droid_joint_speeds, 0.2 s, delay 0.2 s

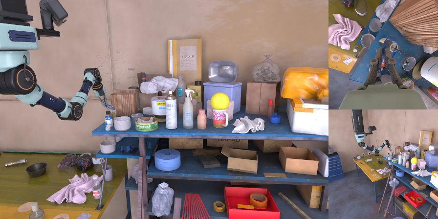R joints -7 50 81 -3 -106 133, 643 68 1397, 42 0 -91, 72 -60 34, 7. Torso joints 593. Base. Camera -581 -814 1703, 91 34 -24, 34 -94 -4

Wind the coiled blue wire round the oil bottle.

[0.09, -0.22, 0.16, 0.05, 0.17, -1.03, 0.93, 0.000, 0.000, 0.000, 0.00]
